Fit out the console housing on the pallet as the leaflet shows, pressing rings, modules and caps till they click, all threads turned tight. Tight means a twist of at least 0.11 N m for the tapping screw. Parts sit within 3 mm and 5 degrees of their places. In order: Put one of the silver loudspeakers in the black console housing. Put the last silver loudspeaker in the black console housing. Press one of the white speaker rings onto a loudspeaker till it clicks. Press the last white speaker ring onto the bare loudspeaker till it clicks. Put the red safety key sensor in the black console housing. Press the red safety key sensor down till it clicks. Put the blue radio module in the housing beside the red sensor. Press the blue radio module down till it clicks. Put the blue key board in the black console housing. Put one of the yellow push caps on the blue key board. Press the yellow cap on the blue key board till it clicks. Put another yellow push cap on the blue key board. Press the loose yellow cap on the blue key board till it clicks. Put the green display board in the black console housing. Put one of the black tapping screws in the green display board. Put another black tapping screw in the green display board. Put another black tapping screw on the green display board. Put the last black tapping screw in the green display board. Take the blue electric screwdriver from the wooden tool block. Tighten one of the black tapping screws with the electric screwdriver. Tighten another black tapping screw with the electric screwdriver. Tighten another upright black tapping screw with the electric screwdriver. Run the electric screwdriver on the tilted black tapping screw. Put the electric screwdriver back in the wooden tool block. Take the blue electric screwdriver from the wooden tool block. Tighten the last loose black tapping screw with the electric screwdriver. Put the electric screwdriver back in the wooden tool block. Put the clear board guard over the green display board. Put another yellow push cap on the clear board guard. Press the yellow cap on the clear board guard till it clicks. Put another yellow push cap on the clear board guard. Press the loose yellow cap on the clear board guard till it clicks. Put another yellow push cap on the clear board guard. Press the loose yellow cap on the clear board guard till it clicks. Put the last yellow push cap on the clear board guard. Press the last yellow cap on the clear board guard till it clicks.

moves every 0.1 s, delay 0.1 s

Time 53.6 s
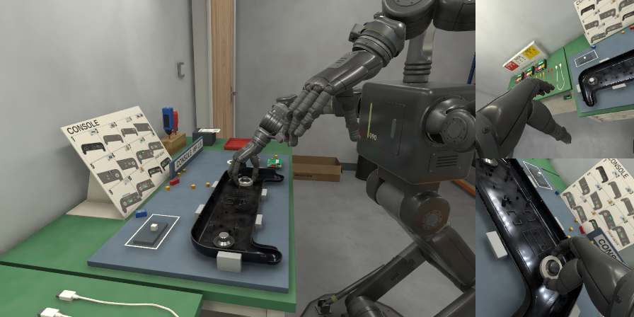C520 R510601479499600501406500465049t515513624i524577625m506578625r490543556l478541551e559547563 L539531363500600500599500513096t515512623i521394624m504394625r487393622l472396602e633485328

Rt500498500i500501500m500501500
Rt500498500i500502500m500502500
Rt500495500i500505500m500505500r500499501l500499501
Rt500494500i500508500m500508500r500500503
Rt500496500m500506500r500499504l501498505
Rl501499504
R500498500t500499500i500502500m501502500r500497504
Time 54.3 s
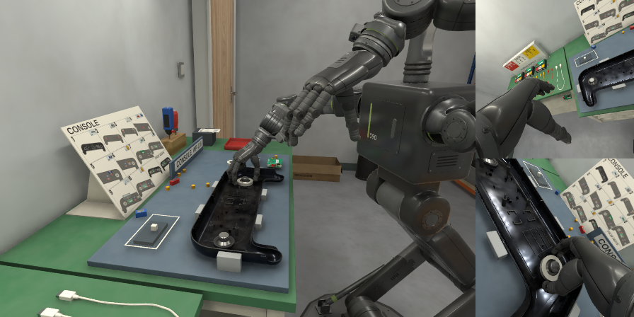C520 R510601479499600501406499465064t515507624i524586625m506586625r490542559l478540553e559547563 L539531363500600500599500513096t515512623i521394624m504394625r487393622l472396602e633485328

R500488501t500498500i500502500m501502500r500498504l500500502
R499475504500501500500
R497463516500503500500m500501500r500500502l500500502e508480511
R494460529500504500500r500500502e516478517
R491471544500506500500l501500502e527483525
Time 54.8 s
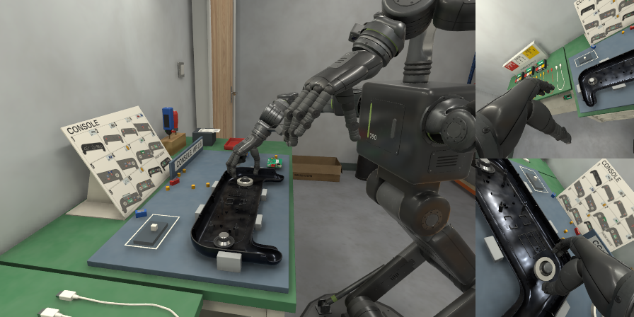C520 R509593481499600501406499467069t515505624i524588625m507588625r490540564l478539557e560543564 L539531363500600500599500513096t515512623i521394624m504394625r487393622l472396602e633485328

R489486554499507499500
R488496560500508499500
R488498560500509500500l500500501
R488500559500509500500
R488501559500508500500
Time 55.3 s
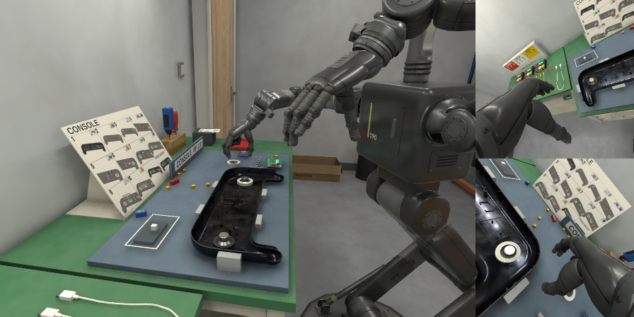C520 R504585507500600500402500479069t515505624i524588625m506589625r490540566l479539559e575538576 L539531363500600500599500513096t515512623i521394624m504394625r487393622l472396602e633485328

R488508555500508500500
R490515548500507500500
R493522532
R497523515501502500500
R499516504
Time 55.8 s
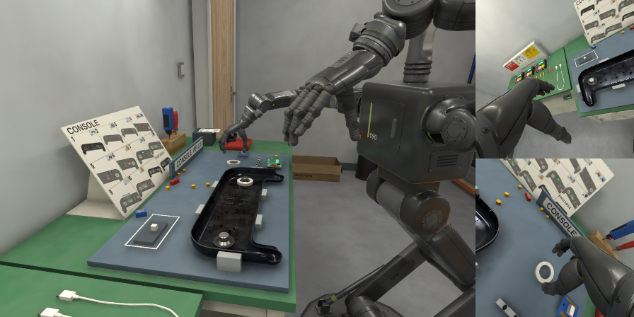C520 R499592533500600500400500491069t515505624i524588625m506589625r490540566l478539559e587538581 L539531364500600500599500513096t515512623i521394624m504394625r487393622l472396602e633485328

hold
hold
hold
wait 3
R500499498
hold
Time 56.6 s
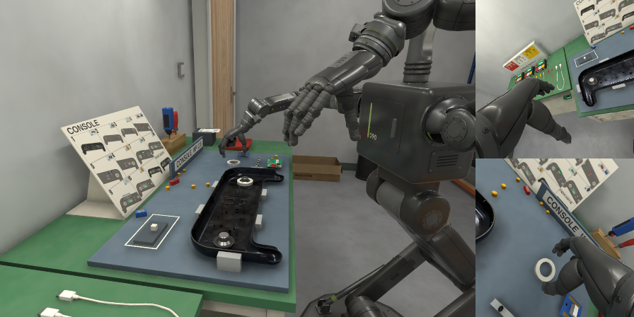C520 R499595534500600500400500491069t515505624i524588625m506589625r490540566l478539559e587538581 L539531363500600500599500513096t515512623i521394624m504394625r487393622l472396602e633485328

hold
hold
R500506500
R500512500
R500516500
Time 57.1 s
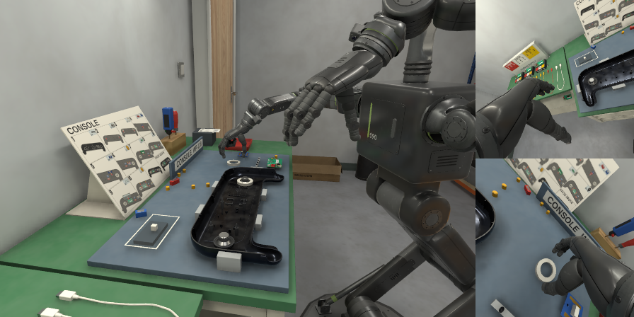C520 R499596533500600500400500491069t515505624i524588625m506589625r490540566l478539559e587538581 L539531363500600500599500513096t515512623i521394624m504394625r487393622l472396602e633485328

R500514500499500500500
R500511499
R500507500
R500504500
hold
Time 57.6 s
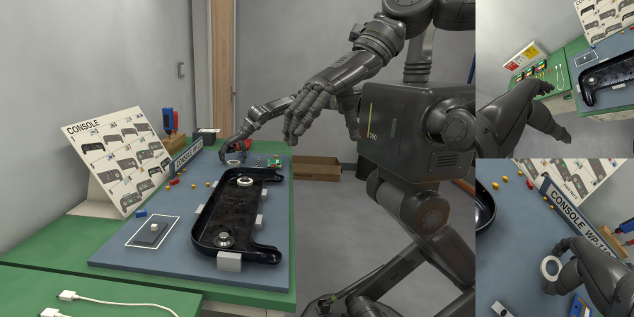C520 R499602533500600499400500491069t515505624i524588625m506589625r490540566l478539559e586540581 L539531363500600500599500513096t515512623i521394624m504394625r487393622l472396602e633485328

hold
Rt500503500i500497500m500497500
Rt500506500i500494500m500495500
Rm500495500
Rt500505500i500495500m500495500
Rt500505500i500495500m500495500
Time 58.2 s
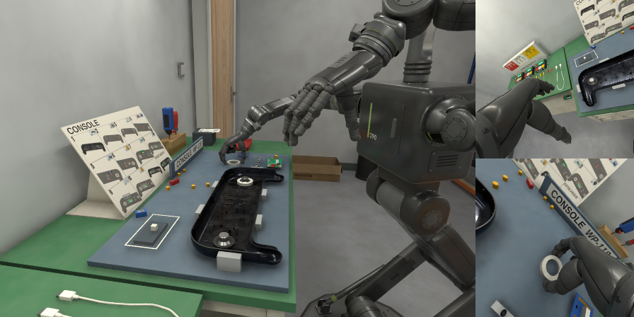C520 R499602533500600499400500491059t515510624i524583625m506584625r490540566l478539559e586540581 L539531363500600500599500513096t515512623i521394624m504394625r487393622l472396602e633485328

Ri500495500m500495500
Rt500504500i500495500m500495500
Rt500499500i500495500m500495500
Rt500504500i500499500m500499500
Rt501513499i500496500m500497499r500501498l501500498
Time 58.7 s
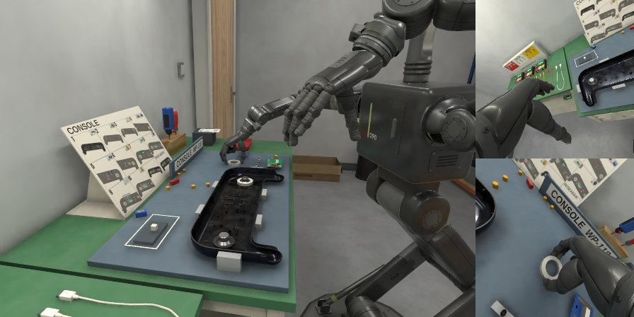C520 R499602533500600499400500491051t515512624i524577625m506578625r490540566l478539559e586540581 L539531363500600500599500513096t515512623i521394624m504394625r487393622l472396602e633485328

Rt501522497i499494499m500494498r500500497
Rt501521497i499491499m500491498r500500497l501500497
Rt501521496i499488498m499489497r500500497
Rr500500497l501500498
Rr500500497l500500498
Rm500489498r500500497l500500498
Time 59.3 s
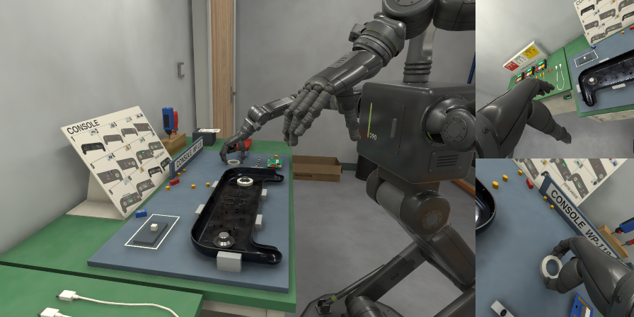C520 R499602533500600499400500491048t515515624i524577625m506578625r490540561l479539556e586540581 L539531363500600500599500513096t515512623i521394624m504394625r487393622l472396602e633485328

hold
Rr500501498l500501498
R500493499
R500483497
R500469491r500501498l500501498
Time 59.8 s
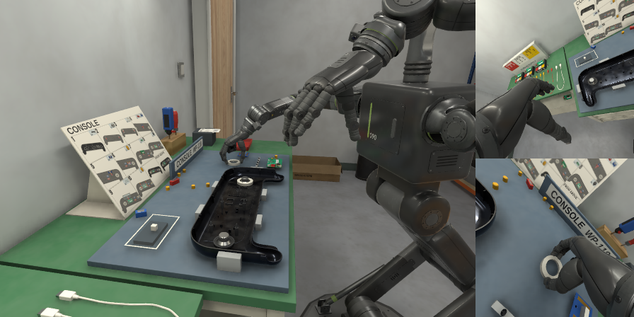C520 R499601533500600499400500491048t515515624i524577625m506578625r490541558l479540553e586540581 L539531363500600500599500513096t515512623i521394624m504394625r487393622l472396602e633485328

R500459480500499500500
R499461466500498500500e482493493
R498474453500497500500r499502499
R498488445500497500500
R498496442500497499500
